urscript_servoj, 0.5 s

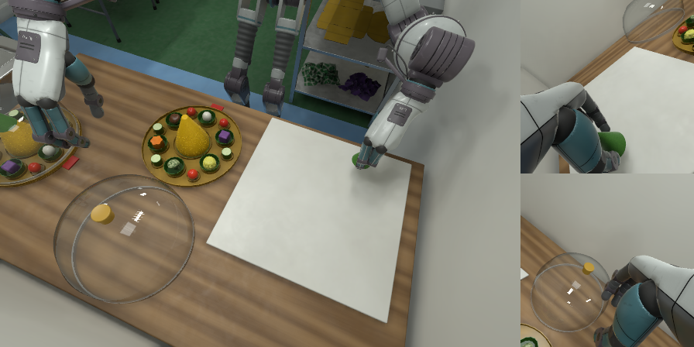R joints 90 26 -55 92 -139 86 -137, 855 -44 236, 0 0 -100, 99 13 0, 48, tips 21 24 153, 34 92 155, 9 92 154. L joints 25 42 17 113 50 -81 -6, 612 492 83, 0 0 -100, -98 19 0, 20, tips 22 -28 153, 23 -83 155, 9 -55 82. Torso joints 463. Base. Camera 1049 360 624, -47 -15 -87, -35 94 3
servoj([1.5792, 0.4593, -0.9676, 1.6085, -2.4259, 1.4982, -2.3924]) # right
rq_move(152) # right
set_thumb([0.021, 0.024, 0.153]) # right
set_index([0.034, 0.092, 0.155]) # right
set_middle([0.009, 0.092, 0.154]) # right
servoj([0.4335, 0.7371, 0.2885, 1.9779, 0.8810, -1.4150, -0.0975]) # left
rq_move(212) # left
set_thumb([0.022, -0.028, 0.153]) # left
set_index([0.023, -0.083, 0.155]) # left
set_middle([0.009, -0.055, 0.082]) # left
set_torso([0.463])
set_base([0.000, 0.000, 0.0000])

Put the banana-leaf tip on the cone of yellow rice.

servoj([1.6173, 0.3800, -0.9809, 1.4435, -2.3895, 1.3976, -2.5372]) # right
set_thumb([0.022, 0.024, 0.153]) # right
set_index([0.034, 0.092, 0.154]) # right
set_middle([0.009, 0.092, 0.155]) # right
servoj([0.6014, 0.6995, 0.0820, 2.0799, 0.8501, -1.5183, 0.0008]) # left
rq_move(245) # left
set_thumb([0.022, -0.034, 0.152]) # left
set_index([0.023, -0.077, 0.153]) # left
set_middle([0.009, -0.055, 0.081]) # left
set_base([0.000, 0.000, 0.0001])
